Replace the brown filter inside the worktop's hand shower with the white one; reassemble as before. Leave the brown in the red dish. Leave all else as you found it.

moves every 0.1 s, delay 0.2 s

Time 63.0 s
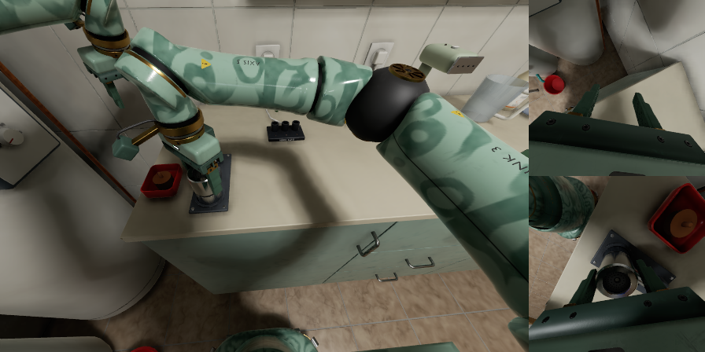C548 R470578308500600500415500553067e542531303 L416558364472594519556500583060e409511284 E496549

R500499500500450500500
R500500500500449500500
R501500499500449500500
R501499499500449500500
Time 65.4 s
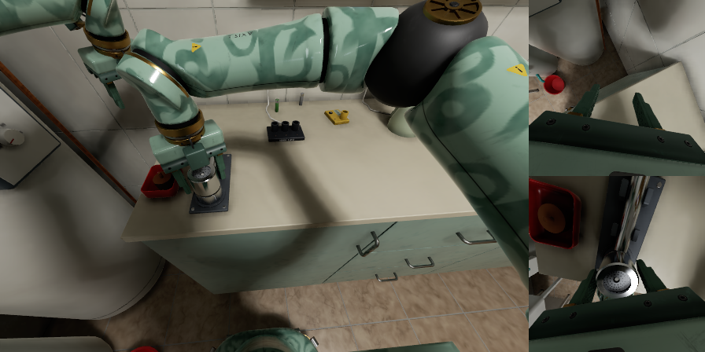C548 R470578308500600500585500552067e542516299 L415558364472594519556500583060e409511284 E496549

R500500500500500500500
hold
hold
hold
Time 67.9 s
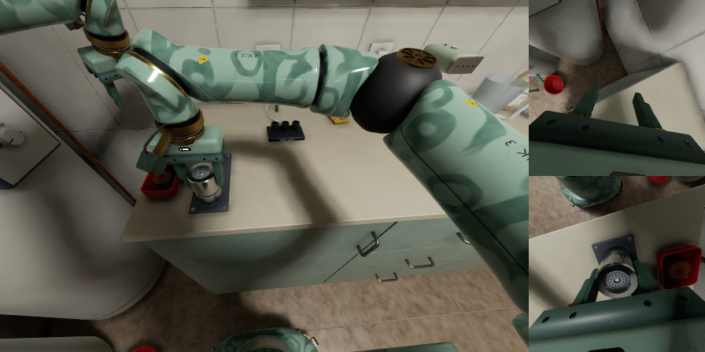C548 R470578308500600499400500506058e542527302 L415558364472594519556500583060e409511284 E496549

R500500499501554500500
R500500499501554500500
R500500500500554500500
R500500500500555501500
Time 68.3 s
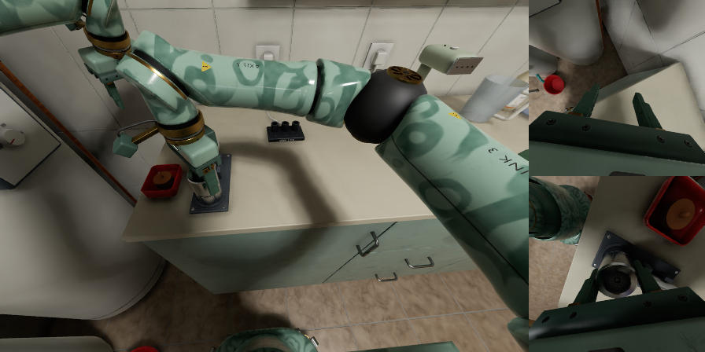C548 R470579309500600500436500577058e542531303 L415559364472594519556500583060e409511285 E496549

R501500499501551501500e499514501
R501500499501534500500
R500500499500517500510
R500500499500507500500
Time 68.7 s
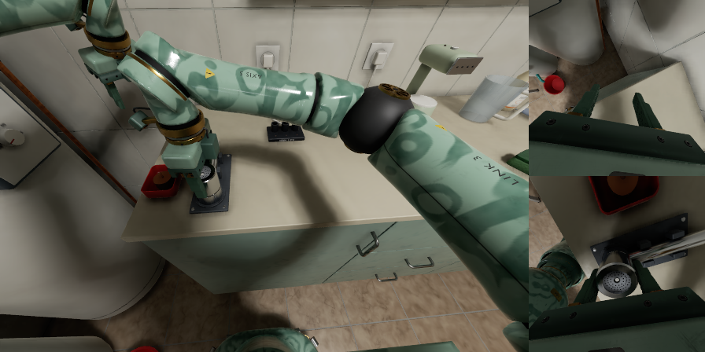C548 R470579309499600500508500600058e542536303 L415559364472594519556500583060e409511284 E496549

hold
hold
R500499499500496500500
R500499499500477499500
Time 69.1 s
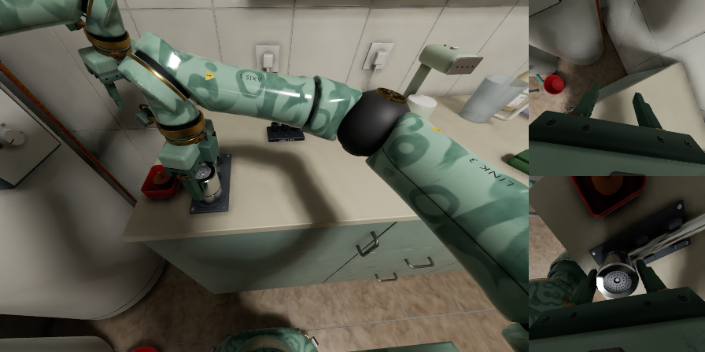C548 R470579309500600500518500598068e541538303 L415559364472594519556500583060e409511284 E496549

R500499500500458499500
R500500500500449500500
R501499500500448500500
R501499499500448500500
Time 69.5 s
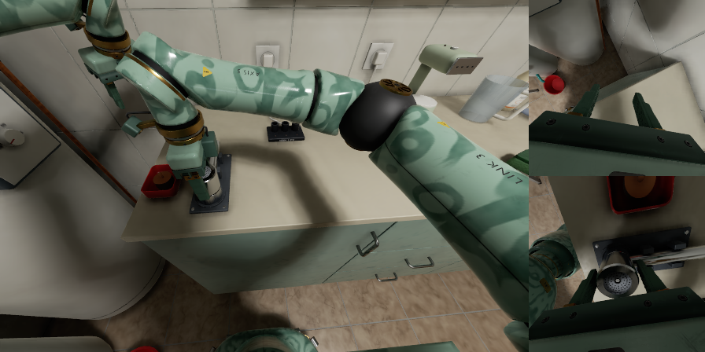C548 R470579309500600500475500597068e541535303 L415559364472594519556500583060e409511284 E496549

R500499499500448500500
R500499500500448500500e500494500
R500500500500448499500
R500500500500448499500
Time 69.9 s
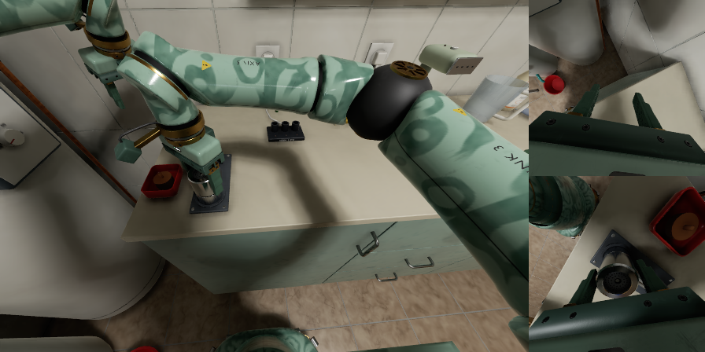C548 R470579308500600500413500550068e542530303 L415559364472594519556500583060e409511284 E496549

R500499499500447500500
R501499499500448500500
R501499499500448500500
R500499499500448500500
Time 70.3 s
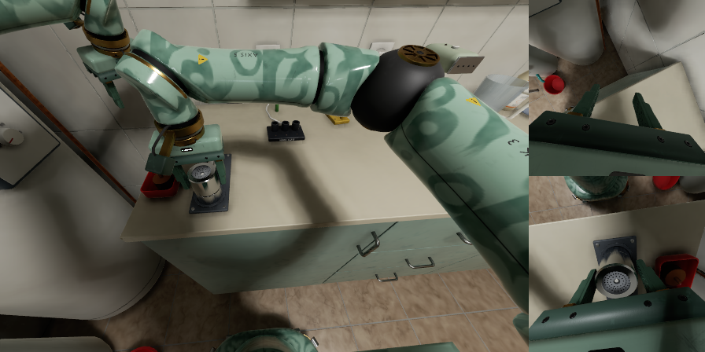C548 R470579308500600500402500482068e542526302 L415558364472594519556500583060e409511284 E496549

R500499499500448500500
R500499499500448499500
R500500500500448499500
R500500500499448500500e500497499
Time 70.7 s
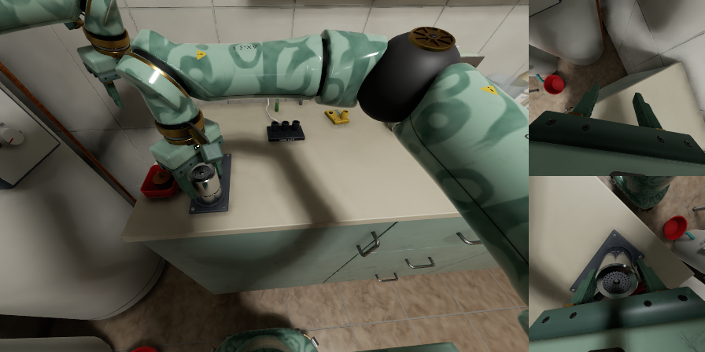C548 R470578308500600500453500412068e543522301 L415558364472594519556500583060e409511284 E496549

R500499499499448500500
R501499499500447500500
R500499499500448500500
R500499500500448500500
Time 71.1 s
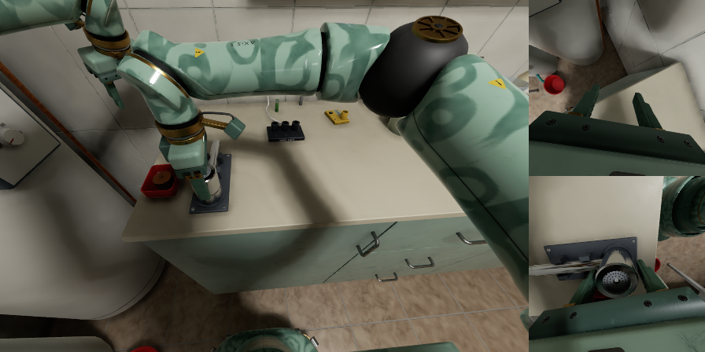C548 R470579308500600500530500405068e542520301 L415558364472594519556500583060e409511284 E496549

R500499500500448500500
R500500499500448499500
R500500499500448499500e499499499
R500499499500448500500
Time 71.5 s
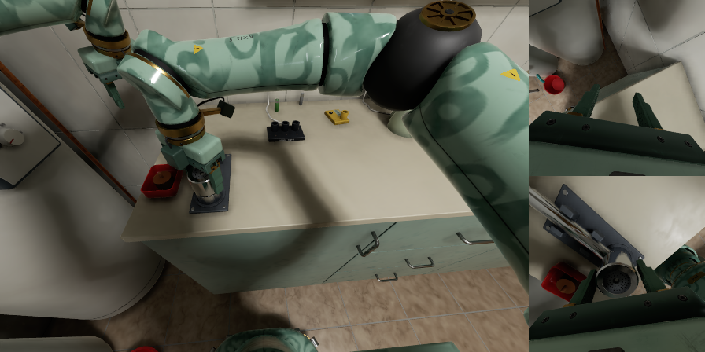C548 R470579308500600500589500455068e542518300 L415558364472594519556500583060e409511284 E496549

R501499500500448500500
R501500500500448499500
R500499499500452499500
R500499499500470500500
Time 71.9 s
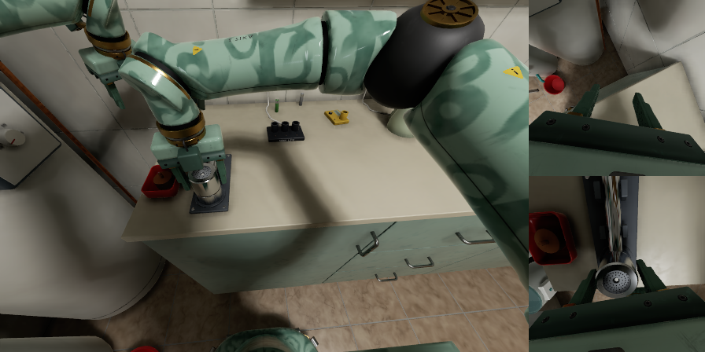C548 R470579309500600500594500533068e542517300 L415559364472594519556500583060e409512285 E496549

hold
R500500499500499500500
R500500499500500500480
hold
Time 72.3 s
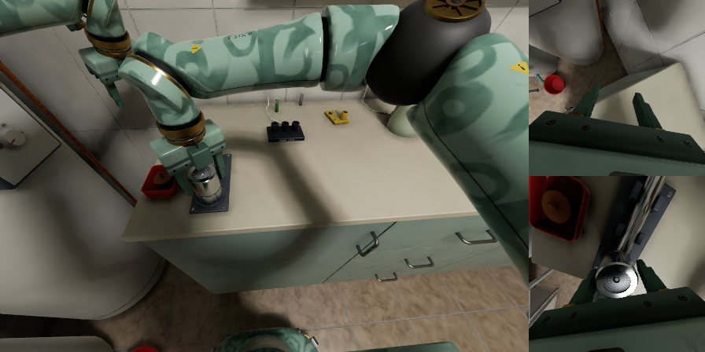C548 R470579309500600500576500565068e542516299 L415559364472594519556500583060e409512285 E496549

hold
hold
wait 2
R500499500500523500500
R500499500500545500500
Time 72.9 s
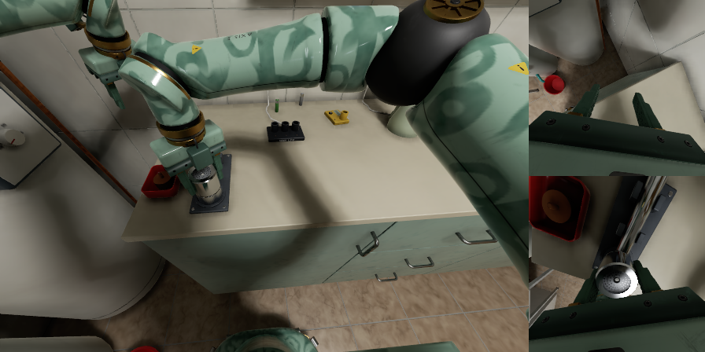C548 R470579309500600500576500565057e542516299 L415559364472594519556500583060e409512285 E496549

R500499499500552500500
R500499499500553500500e500506502
R500499499500553500500
R501499500501553501500
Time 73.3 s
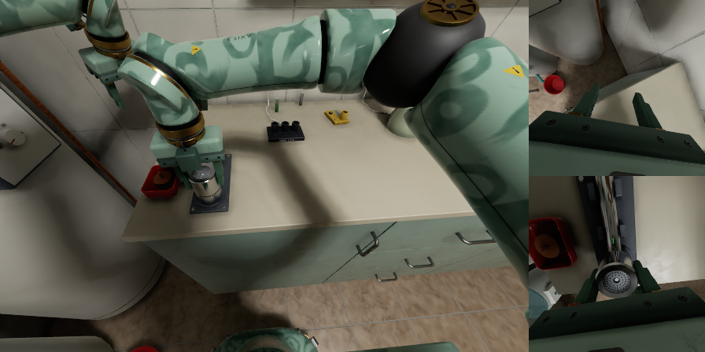C548 R470579309500600500600500507057e542516299 L415559364472594519556500583060e409512284 E496549

R501499500501553501500
R500499499500552500500
R500499499500553500500
R500499499501553500500
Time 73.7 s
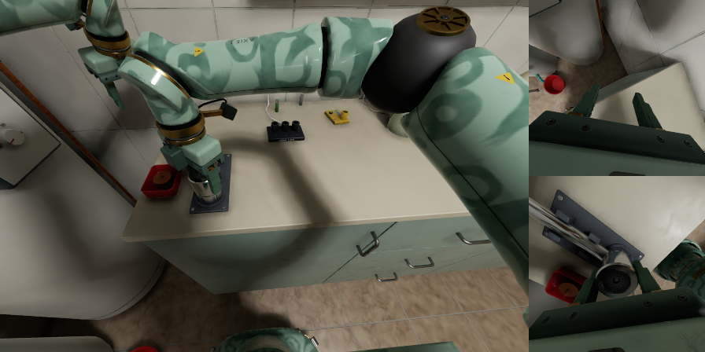C548 R470579309500600500574500432057e542518300 L415559364472594519556500583060e409511284 E496549

R501499499501554501500
R500499500501553501500e501509503
R500499500501553500500
R500499499501553500500
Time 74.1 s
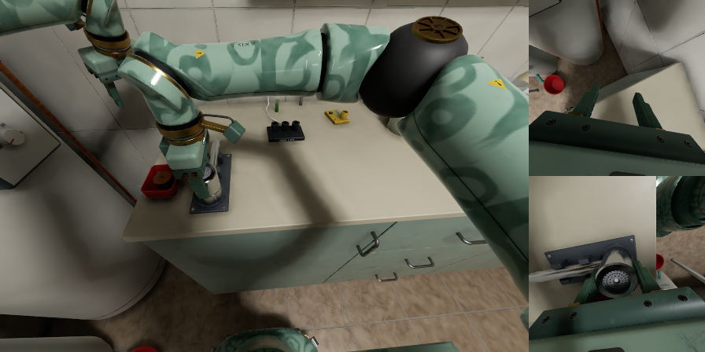C548 R470579308500600500502500400057e542520301 L415559364472594519556500583060e409511284 E496549

R500499499501553500500
R500500499500553500500
R500500500500554501500
R501500500501553500500
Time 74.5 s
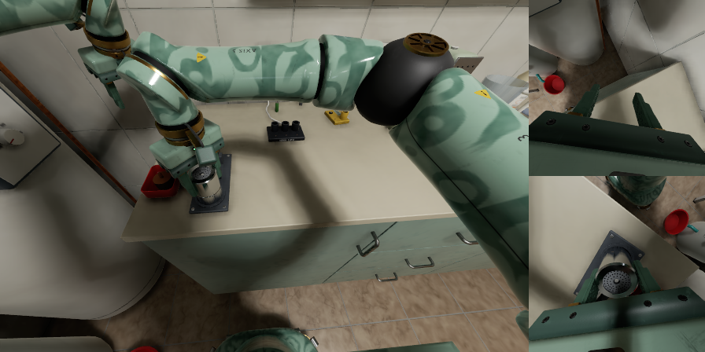C548 R470579308500600500429500430057e542523301 L415558364472594519556500583060e409511284 E496549

R501499499501553500500
R500499499501553500500e499511502
R500500499501553500500
R500500499500554500500
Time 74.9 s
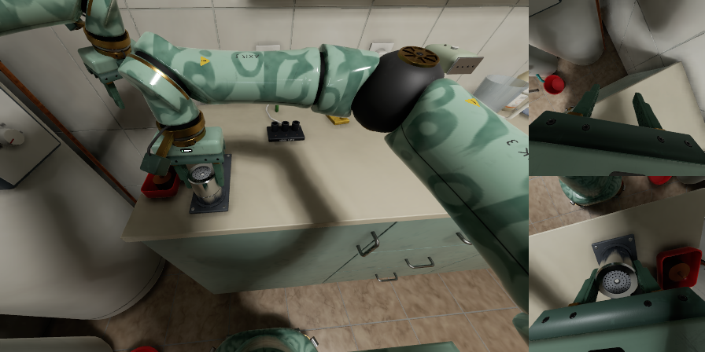C548 R470579308500600500400500503057e543526302 L415559364472594519556500583060e409511284 E496549

R500500499500553500500
R500500500501550500500
R500499500501537500500
R500499500500522500500
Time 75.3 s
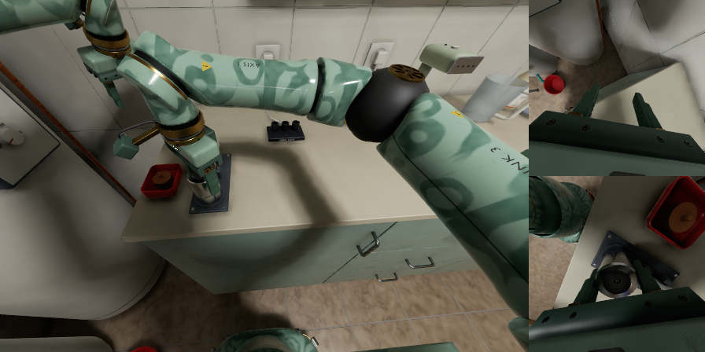C548 R470579308500600500433500574057e542531303 L415558364472594519556500583060e409511284 E496549

R500499499500515500500
R501499499501514500500
R501499499501514500500
R501499499500514500500
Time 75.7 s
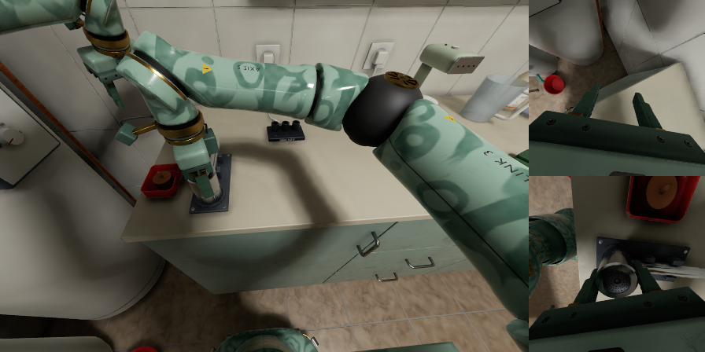C548 R470579308500600500462500592057e542533303 L415558364472594519556500583060e409511284 E496549

R501499499500514499500
R501499499500514499500
R501499499500511500500
R501499499500508500500
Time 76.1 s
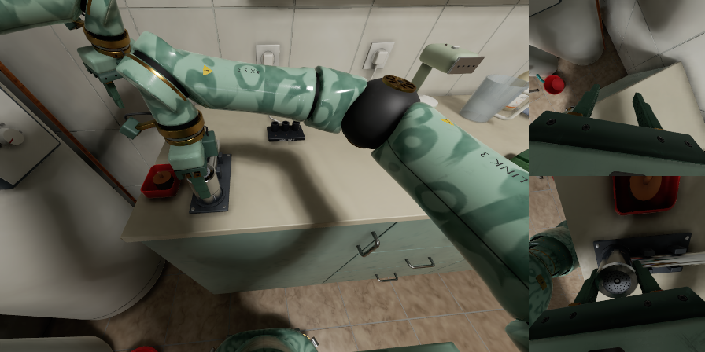C548 R470579308500600500481500598057e542534303 L416558364472594519556500583060e409511284 E496549

R500499499500499500500
R500499499
hold
hold
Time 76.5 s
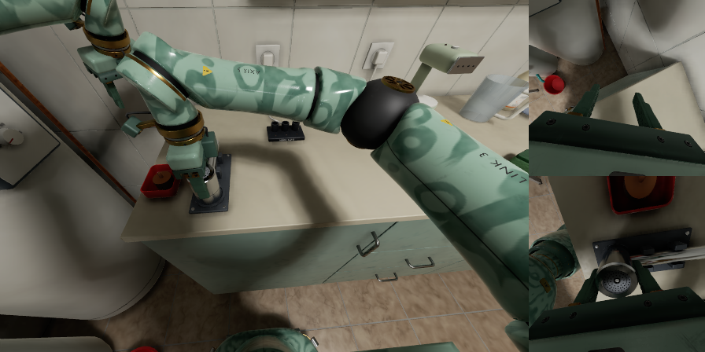C548 R470579308500600500484500599057e541534303 L415558364472594519556500583060e409511284 E496549

hold
R500499499500500500523
hold
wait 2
R500496500
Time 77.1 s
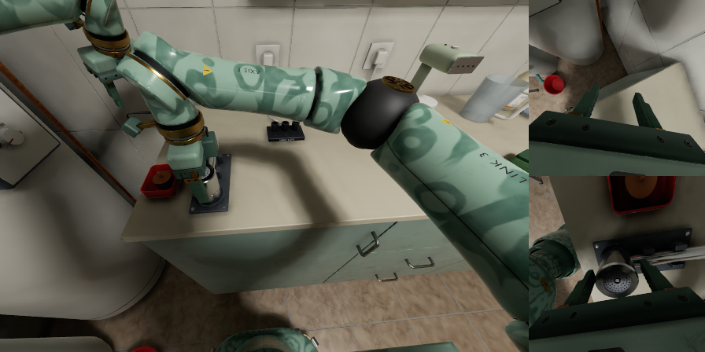C548 R470579308500600499484501599080e542534303 L415558364472594519556500583060e409511284 E496549

R500489500
R500479499
R500468498
R506463502
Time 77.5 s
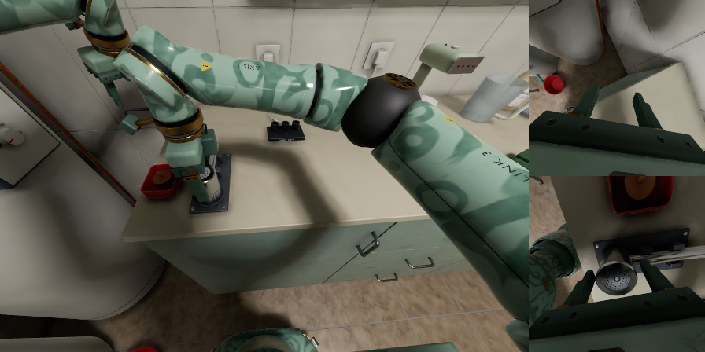C548 R470577308500600499484500599080e541533303 L415558364472594519556500583060e409511284 E496549

R518466511
R530475519
R538488525
R541495527
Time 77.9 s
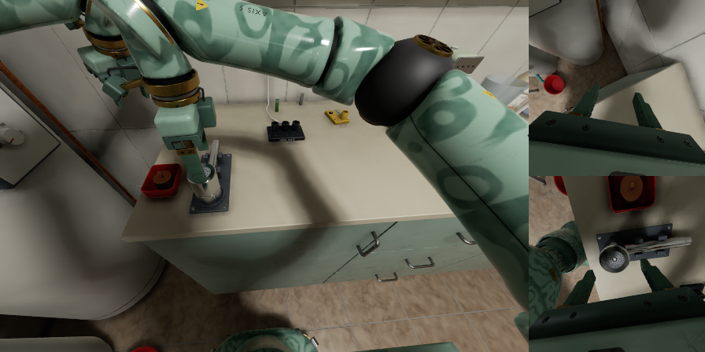C548 R473563311500600500484500599080e544523302 L416558364472594519556500583060e409511284 E496549

R542497527
R542497527
R543497528
R540497526
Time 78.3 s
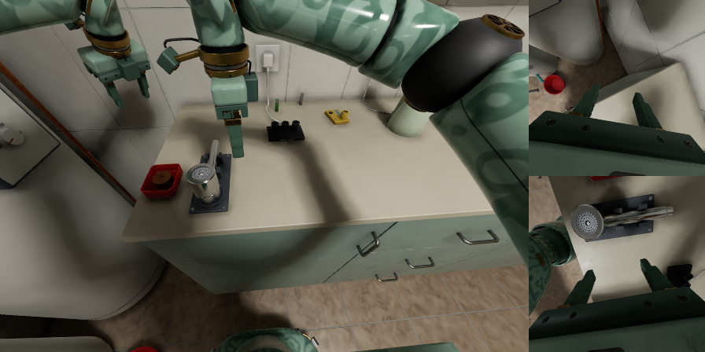C548 R491559322499600500484500599080e559520303 L415558364472594519556500583060e409511284 E496549

R536497524
R529497519
R521498513
R512499507
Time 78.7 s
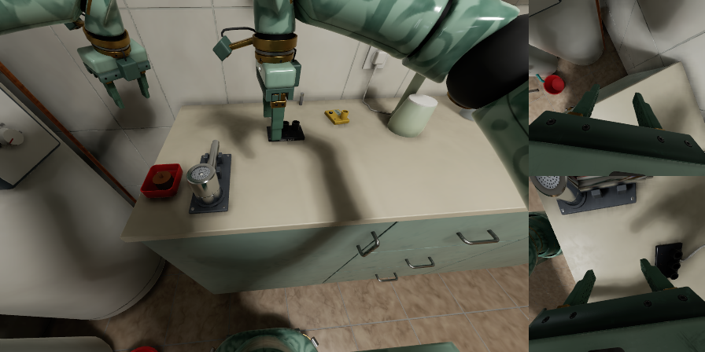C548 R508558334499600499484500599080e572519302 L415558364472594519556500583060e408511284 E496549

R505499503
hold
hold
hold
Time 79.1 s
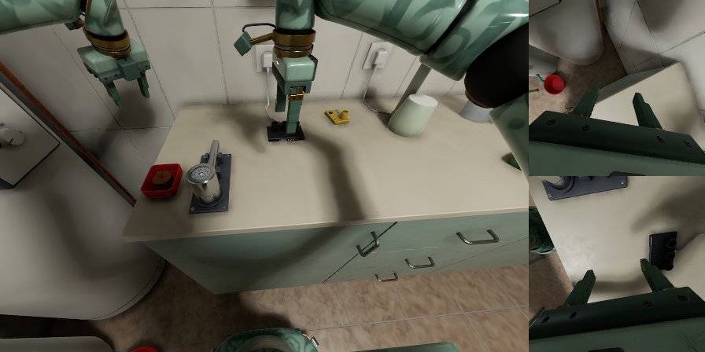C548 R515558338500600500484500599080e576518302 L415558364472594519556500583060e408511284 E496549

hold
hold
R499500498
hold
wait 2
